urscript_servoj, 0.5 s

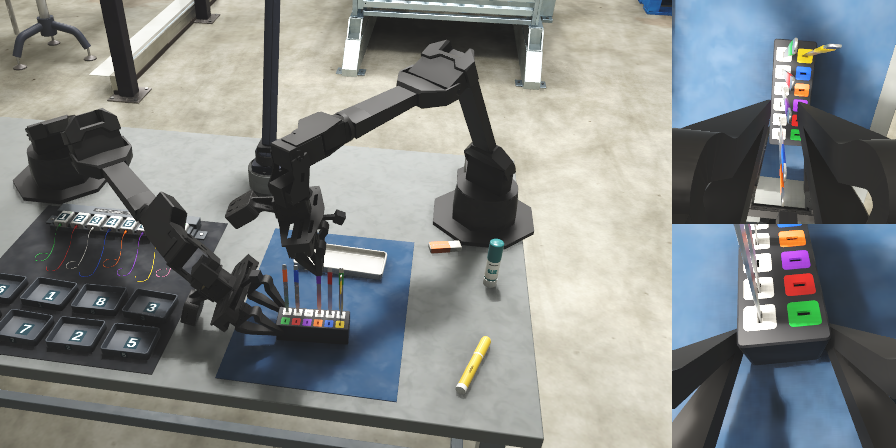R joints 48 64 35 43 48 116, 453 127 21, 0 76 -65, 100 2 2, 46. L joints 40 29 66 -7 93 -45, 439 189 137, -1 17 -98, 100 9 1, 16. Camera 1221 347 801, -80 -13 -59, -16 99 0
servoj([0.8427, 1.1222, 0.6127, 0.7514, 0.8441, 2.0280]) # right
rq_move(79) # right
servoj([0.6938, 0.5003, 1.1457, -0.1286, 1.6162, -0.7873]) # left
rq_move(193) # left

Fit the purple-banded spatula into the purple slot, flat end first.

rq_move(86) # right
servoj([0.6938, 0.4973, 1.1617, -0.1276, 1.5986, -0.7856]) # left
rq_move(255) # left
